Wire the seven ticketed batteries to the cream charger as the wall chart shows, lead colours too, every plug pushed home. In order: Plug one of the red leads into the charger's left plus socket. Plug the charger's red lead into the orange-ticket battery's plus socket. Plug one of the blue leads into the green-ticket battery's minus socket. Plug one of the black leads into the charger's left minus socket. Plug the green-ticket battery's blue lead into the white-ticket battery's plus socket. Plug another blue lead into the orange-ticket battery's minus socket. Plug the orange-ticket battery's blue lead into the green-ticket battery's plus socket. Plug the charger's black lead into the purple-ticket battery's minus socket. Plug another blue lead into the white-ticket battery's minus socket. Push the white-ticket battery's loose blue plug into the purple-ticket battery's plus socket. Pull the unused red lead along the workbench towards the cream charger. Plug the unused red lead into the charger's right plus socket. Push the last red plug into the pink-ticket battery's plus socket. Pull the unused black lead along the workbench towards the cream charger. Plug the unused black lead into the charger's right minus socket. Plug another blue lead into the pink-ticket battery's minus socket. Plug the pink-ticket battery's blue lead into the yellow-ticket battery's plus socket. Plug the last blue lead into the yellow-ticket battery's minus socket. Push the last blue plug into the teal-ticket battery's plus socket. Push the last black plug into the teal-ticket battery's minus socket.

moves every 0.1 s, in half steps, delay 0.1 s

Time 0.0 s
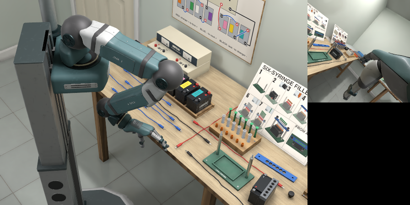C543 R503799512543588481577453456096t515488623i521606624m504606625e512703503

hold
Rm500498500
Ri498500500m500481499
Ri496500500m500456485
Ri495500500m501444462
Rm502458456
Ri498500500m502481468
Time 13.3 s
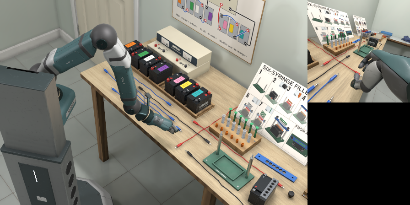C543 R524840570535586538579494439011t518528607i518565607m506543574e452712569

R531566449504514500500
R515558468502510499500
R504548485502504499500
R497526495
hold
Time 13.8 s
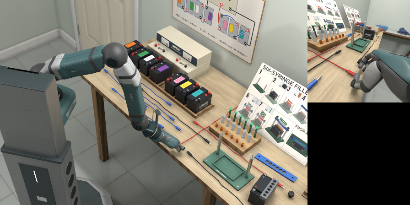C543 R531856561538585537573497432011t518528607i518565607m506543574e461727563

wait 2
R498502501
hold
R496502502
R495502503
hold
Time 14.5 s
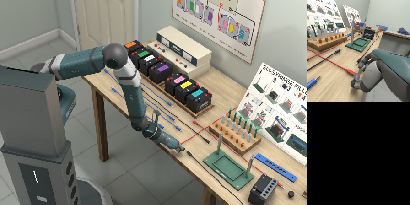C543 R531856561538585537573497432011t518528607i518565607m506543574e461728563

hold
hold
R514512515500496500500t500502500i500499500
R528522526500494500500t500504499i500497499m500500498
R522530522500494500500t500501500i500499500m500500499
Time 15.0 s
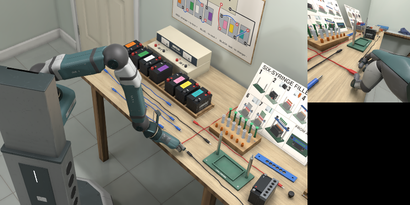C543 R533858563537585538574497433010t518529607i518565607m506543574e462729563

R512528514t500503499i500497499m500500498
R504518507t500503500i501496501m500500501
Ri500496501
Rt499497502i500496501
Ri500496500
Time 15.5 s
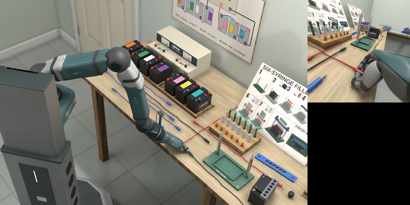C543 R535861565537585539576497435004t519533605i518561607m506543573e464734565

Ri501495500
hold
Ri500496501
Rt499500501i499500500
Rt499502500i500498499m500500498
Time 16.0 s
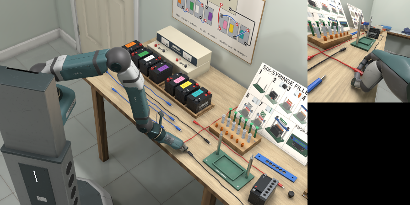C543 R536861565537584539576497435003t518531605i519556608m506543574e464734565

Rt500505499i501497497m500500497
Ri501496498m500500497
Ri501495498m500500497
Rt499503500m500500497
hold
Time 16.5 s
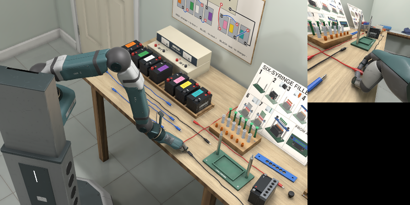C543 R535861565537585538576497435001t519534605i519557607m506544570e464734565

Rm500500497
hold
Rm500500497
R496510502499498503500
R497510504493492508500m500500497
R497510504484484512500
R499510503476474519500
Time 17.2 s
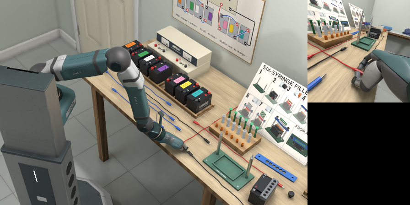C543 R535861565534586537577497437000t519535605i519556607m506544565e464734565

R499508503470466521500m500501499
R498508505463458520500
R498508505458448519500
R498508505452438515500
R496508506447432510500
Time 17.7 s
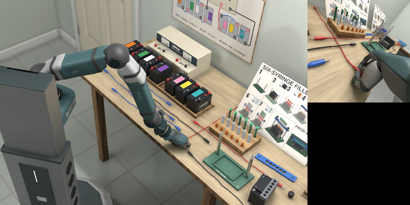C543 R535861564509598515595496469001t520535605i519557607m506545563e463730566

R496508506444430503500
R495508507443430497500
R493508508444436490500
R492510506447444484500
R493512504452452479500
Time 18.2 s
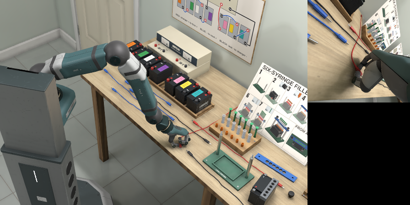C543 R536861564515594470594496533001t519535605i519557607m506545563e463730569

R493512504455460477500
R493512504462470477500
R494512501467476478500
R494512501473482482500
R495512503481488485500
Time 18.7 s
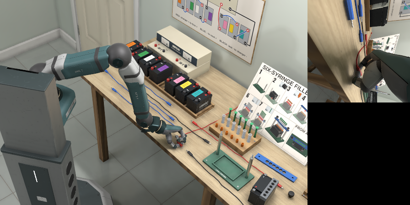C543 R536860563547571448576496564001t518535605i519557607m506545563e465735571

R496512502488494490500
R496512500
hold
hold
Rt501506497i501490496m500500501
